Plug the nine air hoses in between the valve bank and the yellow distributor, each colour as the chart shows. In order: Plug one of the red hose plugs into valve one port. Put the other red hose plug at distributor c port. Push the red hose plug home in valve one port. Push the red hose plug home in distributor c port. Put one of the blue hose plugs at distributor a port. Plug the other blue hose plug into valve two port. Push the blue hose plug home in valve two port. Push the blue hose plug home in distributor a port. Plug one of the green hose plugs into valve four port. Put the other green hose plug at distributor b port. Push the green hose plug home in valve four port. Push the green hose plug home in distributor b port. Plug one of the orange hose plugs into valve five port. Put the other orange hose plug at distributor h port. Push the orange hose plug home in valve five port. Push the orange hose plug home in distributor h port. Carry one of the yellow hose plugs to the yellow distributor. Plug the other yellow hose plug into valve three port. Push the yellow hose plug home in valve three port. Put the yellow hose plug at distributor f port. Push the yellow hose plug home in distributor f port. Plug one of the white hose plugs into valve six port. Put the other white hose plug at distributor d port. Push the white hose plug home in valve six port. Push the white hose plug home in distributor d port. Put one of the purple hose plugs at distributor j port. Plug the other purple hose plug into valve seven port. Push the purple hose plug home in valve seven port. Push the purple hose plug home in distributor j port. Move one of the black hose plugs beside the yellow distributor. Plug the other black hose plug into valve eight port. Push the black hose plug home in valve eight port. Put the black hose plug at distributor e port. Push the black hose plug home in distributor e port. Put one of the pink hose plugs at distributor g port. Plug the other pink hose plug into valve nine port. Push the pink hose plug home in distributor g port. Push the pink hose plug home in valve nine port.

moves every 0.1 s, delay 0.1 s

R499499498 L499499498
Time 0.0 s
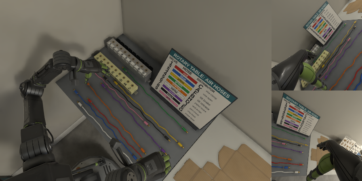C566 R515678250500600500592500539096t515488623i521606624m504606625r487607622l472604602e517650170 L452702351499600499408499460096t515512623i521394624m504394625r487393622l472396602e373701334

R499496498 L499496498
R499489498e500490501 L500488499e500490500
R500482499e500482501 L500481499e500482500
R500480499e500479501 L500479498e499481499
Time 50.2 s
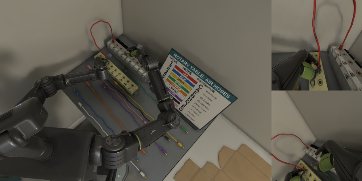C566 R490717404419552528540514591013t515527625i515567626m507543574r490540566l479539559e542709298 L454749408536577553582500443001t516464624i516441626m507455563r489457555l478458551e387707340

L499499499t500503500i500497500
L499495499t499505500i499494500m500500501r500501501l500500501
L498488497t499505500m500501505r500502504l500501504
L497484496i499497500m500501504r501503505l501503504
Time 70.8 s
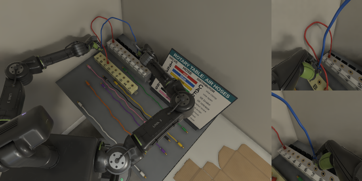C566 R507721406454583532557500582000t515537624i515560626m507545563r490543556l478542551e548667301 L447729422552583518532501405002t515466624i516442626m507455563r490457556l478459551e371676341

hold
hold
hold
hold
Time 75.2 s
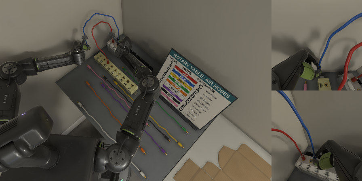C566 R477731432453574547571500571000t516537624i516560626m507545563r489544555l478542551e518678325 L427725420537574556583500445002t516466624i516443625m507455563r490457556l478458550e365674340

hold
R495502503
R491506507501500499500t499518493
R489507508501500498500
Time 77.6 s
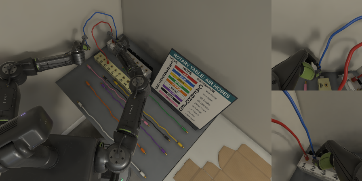C566 R473737438452575546570502571000t516537624i515559625m507545563r489544555l478542551e507684329 L427725420537574556583500445002t516466624i516443625m507455563r490457556l478458550e365674340

Rt502526489i505474488
R499499498t502528487i506471486
R499501497t503532484i506468483
R500503496t503535482i507465481
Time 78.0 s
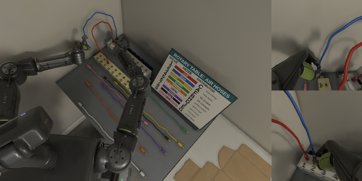C566 R473737438452575546570501571000t516537624i516559625m507545563r489544555l478542551e507684329 L427725420537574556583500445002t516466624i516443625m507455563r490457556l478458550e365674340

R499505496t504536480i508464479
R498507497
R498508497
Re495501501
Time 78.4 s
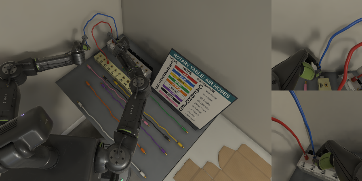C566 R473738438452575546571501571000t516538624i516560625m507545563r489544555l478542551e507685329 L427725420537574556583500445002t515466624i516443625m507455563r490457556l478458550e365674340

hold
hold
Rt502533483i507464480
R499503498t501517493i503482493 Lt500482494
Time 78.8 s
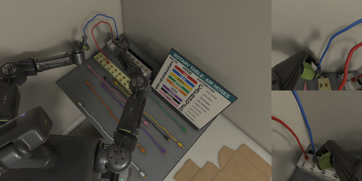C566 R473738438452575547571501571000t516538624i516560626m507545563r489544555l478542551e507684329 L427725420537574556583500445002t515466624i516443625m507455563r490457556l478458550e366674340

R500501498t500499500i499500500
R500499498t500498500i499502500
R500496498t500496500i500504500
R501490498t500494500i500505500m500499503r500498502l500499502
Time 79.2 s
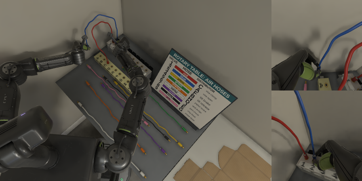C566 R473738438452575546570502571004t516535624i515562626m507545563r489544555l478542551e507684329 L427725420537574556583500445002t513466624i516443625m507455563r490457556l478458550e366674340

R502485497t499493500m500500504r500499503l500499503
R502489497t499496501i500501500m500497506r500498507l501497504
Rt499499500m499499506r500499504l501499505
R499498498m499500504r501497504
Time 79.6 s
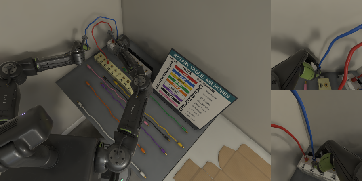C566 R474734438452575546570501571010t515529625i515566626m507542569r490541561l478539555e509682328 L427725420537574556583500445002t513466624i516443625m507455563r490457556l478458550e365674340

R499498498i500499500m500501504r501498503l501499503 Lt503481494
Rt500504500i500494500m500501504r500500504l501500503
R500498500
R499499502500500499500i501493499
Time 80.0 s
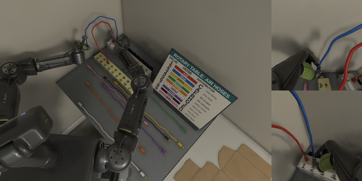C566 R474734438452575546570501571005t515532624i515561626m506543574r490540565l479539559e509682329 L427725420537574556583500445002t513466624i516443625m507455563r490457556l478458550e365674340

R499498501t500504500i501493499r500500501
Ri501494500
Rt500499500
Rt500505499i500496499 Lt504481494
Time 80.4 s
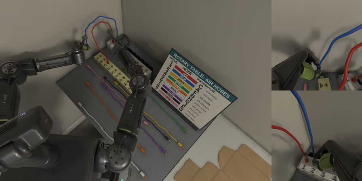C566 R474734439453575546570501571001t515534625i516556626m506544574r490540566l479539560e507682329 L426725420537574556583500445002t513466624i516443625m507455563r490457556l478458550e365674340

Rt501514495i502488494m500500497r500500498l500500498
R499501498t501515495i502489495r500500497
R498503497t501515495i502487495m500500497l501500497
R498506497m500500497r500500497
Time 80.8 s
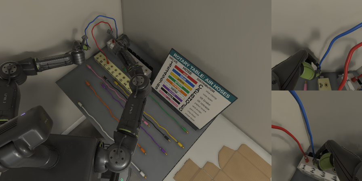C566 R473734439453575546570501571000t516536624i516555625m506544571r490540563l479539557e507682329 L427725420537574556583500445002t514466625i516443625m507455563r490457556l478458550e365674340

R498509496t501517494i503484493m500500497r500500497l501500497
R497513496t501520493i503481492m500500497
R498515496t502523491i504479490m500500497r500500497l500500498
R498517496i502478490m500500497l500500498
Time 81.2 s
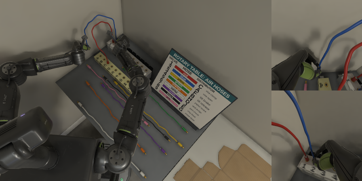C566 R473735438453575547570500571000t518537624i521554625m506544568r490540560l479539555e507683329 L427724419537574556583500445002t514466625i516443625m507455563r490457556l478458550e366674340

R499520496t500524490i500477488m500500497r500501497l500500498
R498523496t500521492i502479491l500501498
Rt500516495i503485494m500501499l500501499
Rt499510497i501491497m500500501r499502500l500501500
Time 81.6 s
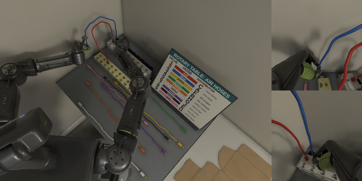C566 R473737438452574548571500571000t519537624i519554625m506544565r490541558l479540552e507684329 L427724419537574556583500445002t514466625i516443625m507455563r490457556l478458550e366674340

Rt497507498i498494498m500500502r499501502l500500502
Rm500499503r500500503l500500503
R497519497
Rm500500503r500500502l501499502
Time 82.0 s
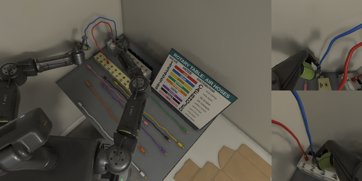C566 R473736438452574548571500571000t518536624i517554625m506543568r490541560l478540555e507684329 L426725419537574556583500445002t514466625i516443625m507455563r490457556l478458550e366674340

R497517496t498507498m500500502r500500502 L500500500
R498510497t498502499i500500499m500500502l500500502 L501503500500502500500t504481493i503517493
R499502498t498495500i499507500m500499503r500499503l500500502 L502506500500504500500
R499498498t498492500i499512500m500500505r500499503l500499503e499495500 L502507499500505500500
R501493495t498491501i498512501m500500503r500499503e503493500 L503507498500505500500
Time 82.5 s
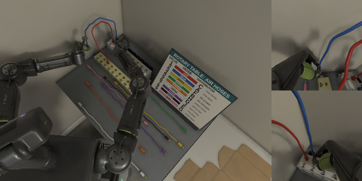C566 R473736438453575546570501571001t517534624i516557625m506543571r490540563l478540557e507683329 L427727420539574554581500442002t515466624i516442625m507455563r490457556l478458550e365675340

R504485487t498493500m500501502r500500502e515489496 L503507497500506500500
R509479478501500500500t499498500i499502500e527484491 L503507496501506500500
R513473470 L503508497501506500500
R516470466501499501500t500501500 L503508498500506500500
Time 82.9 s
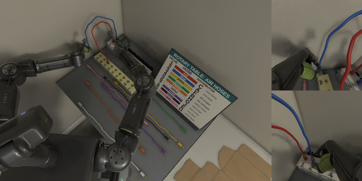C566 R476730432453575546570500571014t515526624i515567625m506544574r490540566l478539559e519676324 L429731419544574551576500435002t516465624i516442626m507455563r490457556l478458550e363677340

R517470465501499501500 L503509499500506500500
R517474468502497503500 L503509499500506500500
R516484477505493507500e532496475 L503509499500506500500
R515493486507491509500e527506477 L503508499500506500500
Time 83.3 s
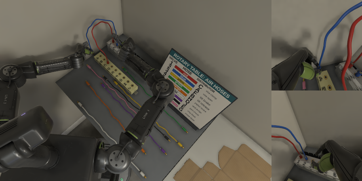C566 R484718418449571547568500573013t515527624i515566625m506544574r490540566l478539559e536671313 L431735419548574546569500428002t516465624i516442626m507455563r490457556l478458550e362680340

R514498492508490510500e521511481 L502509499500506500500
R514501494508489511500e517514484 L502509499500506500500
R513502495508490511500e514513486 L502509499500506500500
R512501495508491510500 L502507499500505500500
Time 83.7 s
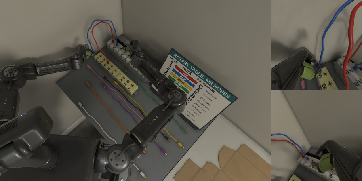C566 R490718415431557546556501583013t515527624i515566625m506544574r490540566l478539559e545676305 L433740419552574541562500422002t516465624i516442626m507455563r490457556l478458550e361682339

R509501496506493507500 L501506499500504500500
R506500497504495505500 L500503499500503500500
L499501499
R500499498
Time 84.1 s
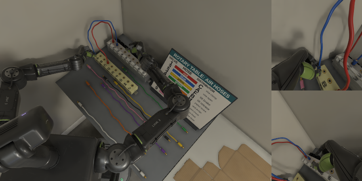C566 R493718414422546543548500588013t515527624i515566625m506544574r490540566l478539559e547678303 L433742419554575538558500418002t516465624i516442626m507455563r490457556l478458550e361683339

hold
Lt501482493i503518493
hold
hold
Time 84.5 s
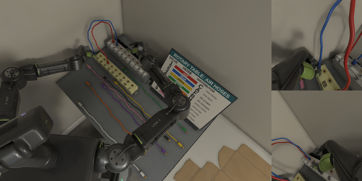C566 R493718414422546543548500588013t515527624i515566625m506544574r490540566l478539559e547678303 L433742419554575538558500418002t516465624i516442626m507455563r490457556l478458550e361683339

R497498499 L499498498
hold
hold
hold
L506501503
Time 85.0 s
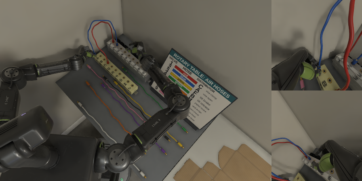C566 R493718414422546543548500588013t515527624i515566625m506544574r490540566l478539559e547678303 L434742419554575538558500418002t515465624i516442626m507455563r490457556l478458550e361683339

L513502506501500501500e520503503
L516503506e522502502
L514502506
L510501504
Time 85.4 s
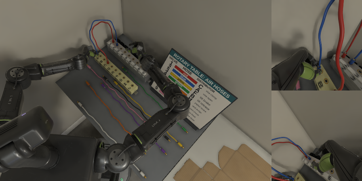C566 R493718414422546543548500588013t515527624i515566625m506544574r490540566l478539559e547678303 L439744422554575539558501418002t515465624i516442626m507455563r490457556l478458550e369684340

L505500502
hold
hold
hold
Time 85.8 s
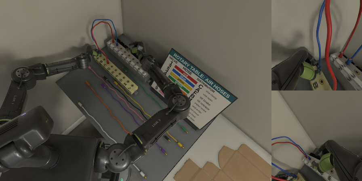C566 R493718414422546543548500588013t515527624i515566625m506544574r490540566l478539559e547678303 L441744423554575539558501418002t515465624i516442626m507455563r490457556l478458550e371685340

L499499499
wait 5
L498501499500500501500
L497503499500500502500
L497504499
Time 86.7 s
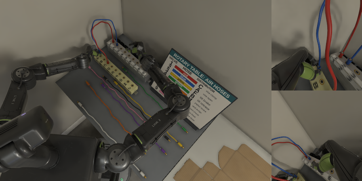C566 R493718414422546543548500588013t515527624i515566625m506544574r490540566l478539559e547678303 L441745423553576539558501418002t515465624i516442626m507455563r490457556l478458550e371685340

L497503500
L497502500
L497502500
hold
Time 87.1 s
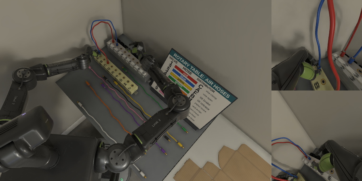C566 R493718414422546543548500588013t515527624i515566625m506544574r490540566l478539559e547678303 L440747423552576539558502418002t516465624i516442626m507455563r490457556l478458550e371687340

hold
Lt500482494
hold
Lt501480493i504521492l500500501
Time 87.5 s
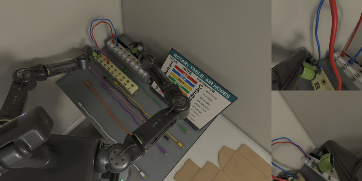C566 R493718414422546543548500588013t515527624i515566625m506544574r490540566l478539559e547678303 L440747424552576539558502418002t516465624i516442626m507455563r490457556l478458550e371687340

L499500499t501476490i504524489
L499502498t502473488i505528486
L499503498t501477491i500524489l501500500
L500505498t503474489i503528486
